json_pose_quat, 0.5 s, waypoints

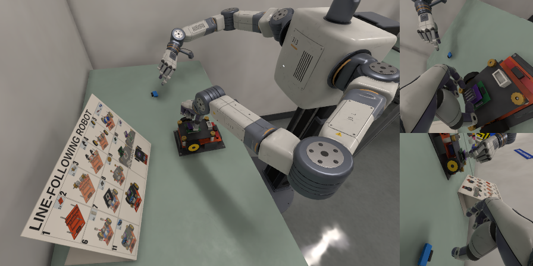R 589 -317 115, 63 18 -76, -4 98 20, 48, tips 15 3 124, 15 90 125, 6 43 74, -10 40 66, -21 39 59. L 514 5 108, 22 -1 -98, -1 100 -1, 19, tips 17 -23 107, 17 -69 108, 6 -43 67, -10 -41 59, -22 -41 53. Base. Camera 646 549 657, -20 -65 -73, -97 25 4
{"right": {"position": [0.589, -0.317, 0.115], "rotation": [0.332, 0.015, 0.938, 0.102], "gripper": 0.048, "thumb": [0.015, 0.003, 0.124], "index": [0.015, 0.090, 0.125], "middle": [0.006, 0.043, 0.074], "ring": [-0.010, 0.040, 0.066], "little": [-0.021, 0.039, 0.059]}, "left": {"position": [0.514, 0.005, 0.108], "rotation": [0.110, -0.007, 0.994, -0.005], "gripper": 0.019, "thumb": [0.017, -0.023, 0.107], "index": [0.017, -0.069, 0.108], "middle": [0.006, -0.043, 0.067], "ring": [-0.010, -0.041, 0.059], "little": [-0.022, -0.041, 0.053]}, "base": [0.000, 0.000, 0.000]}

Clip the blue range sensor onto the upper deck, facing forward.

{"right": {"position": [0.618, -0.353, 0.044], "rotation": [0.458, -0.057, 0.886, 0.031], "gripper": 0.045, "thumb": [0.015, 0.006, 0.124], "index": [0.015, 0.088, 0.125], "middle": [0.006, 0.044, 0.074], "ring": [-0.011, 0.040, 0.066], "little": [-0.021, 0.038, 0.059]}, "left": {"position": [0.527, 0.127, 0.164], "rotation": [0.045, -0.169, 0.973, -0.150], "gripper": 0.016, "thumb": [0.017, -0.025, 0.106], "index": [0.017, -0.069, 0.107], "middle": [0.006, -0.043, 0.073], "ring": [-0.010, -0.040, 0.065], "little": [-0.021, -0.039, 0.059]}}
